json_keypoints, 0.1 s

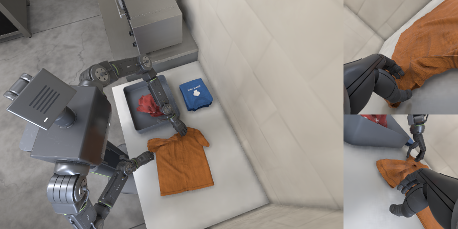R 223 -7 27, 11 10 -99, 74 66 14, 34, tips 13 16 104, 17 62 105, 3 63 105, -10 63 102, -23 65 92. L 419 161 25, 15 -15 -98, -70 68 -21, 34, tips 13 -16 104, 17 -62 105, 4 -63 105, -10 -63 102, -23 -64 92. Base. Camera 448 -218 1208, -7 39 -92, 100 5 -5
{"right": {"points": [210.3, -19.1, 145.5, 203.3, -25.2, 22.8, 242.8, 10.4, 30.6], "thumb": [12.5, 16.1, 104.4], "index": [17.4, 62.1, 105.0], "middle": [3.5, 62.7, 105.2], "ring": [-10.4, 62.6, 102.2], "little": [-22.9, 64.7, 91.8]}, "left": {"points": [400.8, 178.6, 142.2, 400.3, 179.4, 19.2, 437.7, 142.8, 30.5], "thumb": [13.2, -16.2, 104.2], "index": [17.3, -61.9, 105.2], "middle": [3.7, -62.6, 105.1], "ring": [-10.3, -63.2, 102.1], "little": [-23.2, -64.1, 91.8]}, "base": [0.0, 0.0, 0.000]}

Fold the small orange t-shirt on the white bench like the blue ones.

{"right": {"points": [208.8, -20.4, 153.0, 202.7, -26.2, 30.3, 242.0, 9.2, 38.4], "thumb": [12.4, 15.5, 104.3], "index": [17.2, 62.0, 105.6], "middle": [3.7, 62.7, 104.9], "ring": [-10.0, 63.2, 101.8], "little": [-22.8, 64.8, 91.8]}, "left": {"points": [402.0, 178.2, 150.7, 401.0, 180.0, 27.7, 438.6, 143.2, 38.6], "thumb": [12.9, -15.8, 104.3], "index": [17.3, -62.0, 105.2], "ring": [-10.4, -62.4, 102.2], "little": [-23.6, -63.9, 92.0]}, "base": [-0.2, 0.0, 0.000]}
